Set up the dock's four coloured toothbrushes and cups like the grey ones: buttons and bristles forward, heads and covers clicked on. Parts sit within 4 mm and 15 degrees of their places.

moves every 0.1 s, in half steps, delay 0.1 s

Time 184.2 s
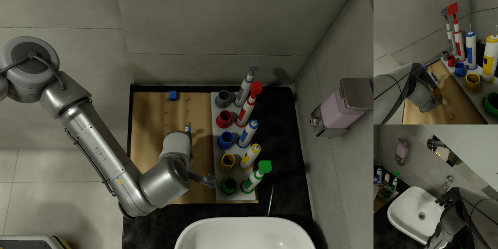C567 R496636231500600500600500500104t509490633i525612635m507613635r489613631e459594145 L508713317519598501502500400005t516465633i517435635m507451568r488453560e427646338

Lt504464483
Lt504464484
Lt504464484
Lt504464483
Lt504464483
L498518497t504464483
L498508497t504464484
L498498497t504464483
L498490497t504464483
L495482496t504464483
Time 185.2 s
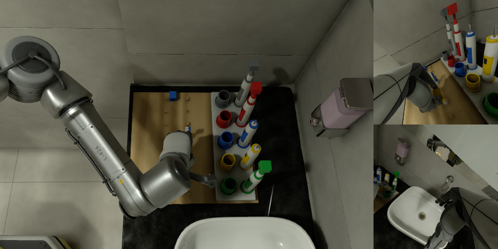C567 R496636232500600500600500500104t509490633i525612635m507613635r489613631e459595145 L508713317518598501502500400005t516465633i517435635m507451568r488453560e427646338

L495472496500500500500t504464483
L495468496t504464483
L498470497t504464483
L497476499t504464483
L497482499t504464483
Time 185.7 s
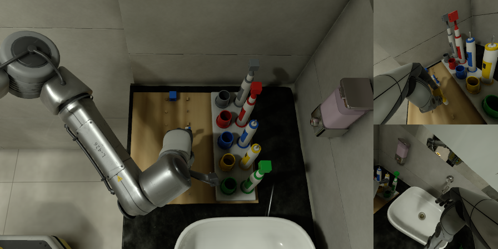C567 R496636231500600500600500500104t509490633i525612635m507613635r489613631e459594145 L508708316518598500502500400006t516465634i517435635m507451568r488453560e427643339

Lt504464483
L499494498t504464483
Lt504464483
Lt504464483
Lt504464483
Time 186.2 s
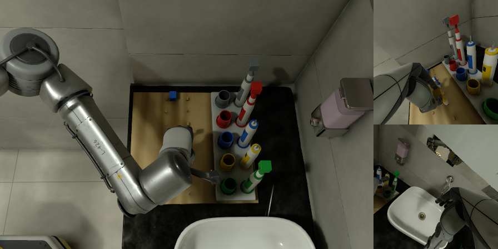C567 R496636232500600500600500500104t509490633i525612635m507613635r489613631e459594145 L508705317518598500502500400006t516465634i517435635m507451568r488453560e427642340

Lt504464483
Lt504464483
L503488498t504464483
L517472497t504464483e519482489
L533450498t504464483
L549432498t504464483
L558418497503500501500t504464483
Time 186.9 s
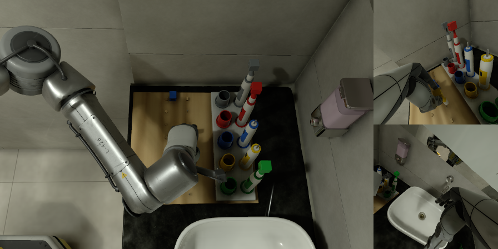C567 R496636232500600500600500500104t509490633i525612635m507613635r489613631e459594145 L511701317517598500502500400006t516465634i517435635m507451568r488453560e429639339

L564410499t505464483
L568408499t505464483e548450459
L570410498502500499500t505464483
L572414498503500498500t505464483
L574424497t505464483
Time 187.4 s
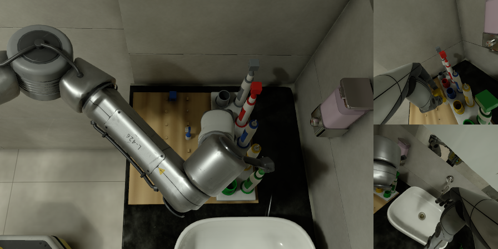C567 R496636232500600500600500500104t509490633i525612635m507613635r489613631e459594145 L529679317517599501502501400006t516465634i517435635m507451568r488453560e440628330

L568438499t505464483
L556454498t505464483
L539478496t505464483
L519504496t505464483
L503516498t505464483
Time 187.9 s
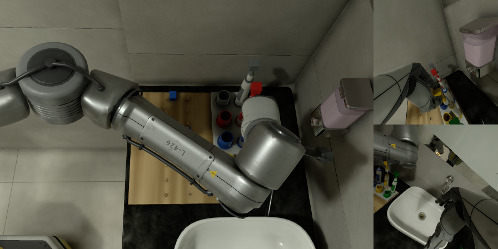C567 R497636231500600500600500500104t509490633i525612635m507613635r489613631e459594145 L545665317517599502502502400006t516465634i517435635m507451568r488453560e451620315

Lt505464483
L497502499502500499500t505464483
L496498497t505464483
Lt505464483
Lt505464483
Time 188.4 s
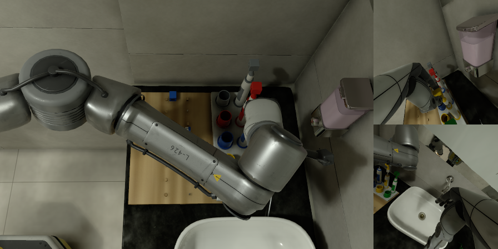C567 R496636232500600500600500500104t509490633i525612635m507613635r489613631e459594145 L546668317517598503502503400006t516465634i517435635m507451568r488453560e451621314

Lt505464483
Lt505464483
L496500497t505464483
L495504496502500499500t505464483
L495508496t505464483
L495510496t505464483
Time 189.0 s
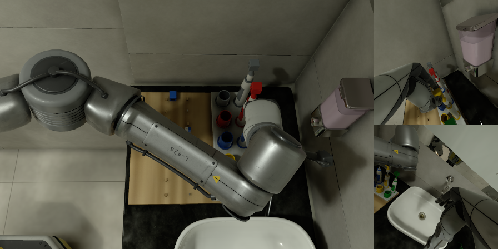C567 R496636232500600500600500500104t509490633i525612635m507613635r489613631e459594145 L546669317518598504502503400006t516465634i517435635m507451568r488453560e451622314

L496508497499500498500t505464483
L496508497t505464483
L496504497t505464483
Lt505464483
L496498497t505464483
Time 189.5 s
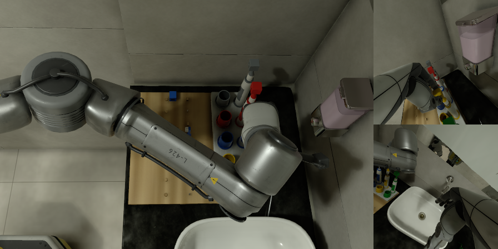C567 R496636232500600500600500500104t509490633i525612635m507613635r489613631e459594145 L546671317518598503502503400006t516465634i517435635m507451568r488453560e451623314

Lt505464483
Lt505464483
L496502497t505464483
L496510497t505464483e507500487
L496516497t505464483
L496522497t505464483
L497528499t505464483
